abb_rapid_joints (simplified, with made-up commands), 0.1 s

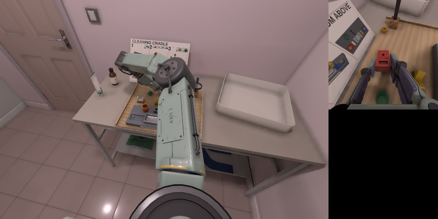R joints -8 103 -120 59 -98 101 129, 845 204 52, 28 -65 -71, -92 -39 0, 32. Torso joints 547. Camera 232 21 568, 65 18 -74, 26 -96 0
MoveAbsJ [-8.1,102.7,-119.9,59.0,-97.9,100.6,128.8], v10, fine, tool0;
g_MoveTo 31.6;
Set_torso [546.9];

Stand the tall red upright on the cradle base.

MoveAbsJ [-7.5,103.8,-119.6,60.5,-97.8,100.5,128.3], v60, fine, tool0;
g_MoveTo 24.3;
